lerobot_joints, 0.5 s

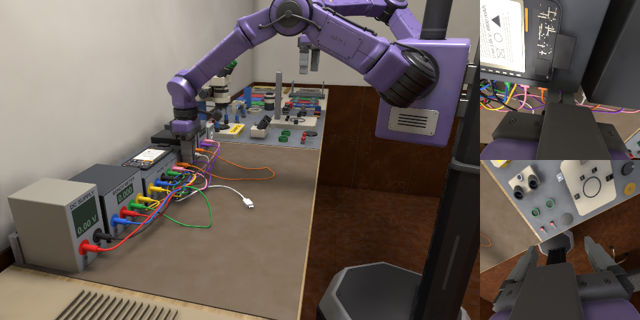R joints 139 39 61 106 94 104 -157, 447 -142 260, 0 0 -100, 0 -100 0, 94. L joints 126 15 -6 72 12 -62 21, 590 391 50, 0 0 -100, 30 -95 0, 9. Torso joints 637. Base. Camera -35 1086 412, 50 -78 -37, -84 -54 0
{"right_j1.pos": 139.2, "right_j2.pos": 38.6, "right_j3.pos": 60.9, "right_j4.pos": 105.5, "right_j5.pos": 94.2, "right_j6.pos": 104.1, "right_j7.pos": -156.8, "right_grip.pos": 100, "left_j1.pos": 125.8, "left_j2.pos": 15.0, "left_j3.pos": -6.3, "left_j4.pos": 72.0, "left_j5.pos": 12.3, "left_j6.pos": -61.6, "left_j7.pos": 21.1, "left_grip.pos": 10, "t1.pos": 636.6, "forward.pos": 0.0, "left.pos": 0.0, "turn_left.pos": 0.0}

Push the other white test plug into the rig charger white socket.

{"right_j1.pos": 139.3, "right_j2.pos": 38.6, "right_j3.pos": 60.9, "right_j4.pos": 105.6, "right_j5.pos": 94.2, "right_j6.pos": 104.1, "right_j7.pos": -156.7, "right_grip.pos": 100, "left_j1.pos": 126.4, "left_j2.pos": 14.9, "left_j3.pos": -6.4, "left_j4.pos": 72.3, "left_j5.pos": 12.4, "left_j6.pos": -61.9, "left_j7.pos": 21.2, "left_grip.pos": 26, "t1.pos": 636.6, "forward.pos": -0.2, "left.pos": 0.0, "turn_left.pos": 0.0}
